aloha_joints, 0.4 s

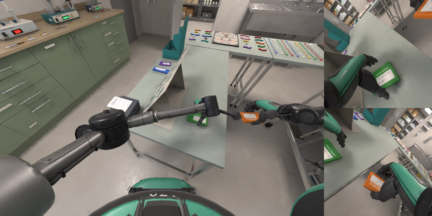R joints -23 48 30 122 50 -61 7, 419 -423 869, 9 -1 -100, 100 -1 9, 50, tips 14 13 124, 21 78 125, 4 78 125, -13 78 121, -28 83 109. L joints 62 -8 -82 74 20 -75 60, 464 -209 815, 2 6 -100, -93 36 0, 96, tips 15 12 123, 21 -106 124, 4 -106 125, -12 -106 122, -28 -104 102. Torso joints 255. Base. Head 0 45. Camera 129 0 1301, 62 0 -78, 0 -100 0
[1.084, -0.147, -1.426, 1.285, 0.349, -1.315, 1.054, 1.00, 0.015, 0.012, 0.123, 0.021, -0.106, 0.124, 0.004, -0.106, 0.125, -0.012, -0.106, 0.122, -0.028, -0.104, 0.102, -0.401, 0.831, 0.519, 2.130, 0.864, -1.064, 0.129, 0.52, 0.014, 0.013, 0.124, 0.021, 0.078, 0.125, 0.004, 0.078, 0.125, -0.013, 0.078, 0.121, -0.028, 0.083, 0.109, 0.255, 0.000, 0.000, 0.000, 0.001, 0.787]

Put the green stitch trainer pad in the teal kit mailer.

[1.096, -0.148, -1.492, 1.242, 0.369, -1.251, 1.097, 1.00, 0.015, 0.011, 0.123, 0.021, -0.106, 0.124, 0.004, -0.106, 0.125, -0.012, -0.106, 0.122, -0.028, -0.104, 0.103, -0.401, 0.831, 0.520, 2.131, 0.865, -1.065, 0.130, 0.36, 0.014, 0.034, 0.121, 0.021, 0.067, 0.123, 0.004, 0.073, 0.124, -0.013, 0.075, 0.121, -0.028, 0.082, 0.109, 0.254, 0.000, 0.000, 0.000, 0.000, 0.787]
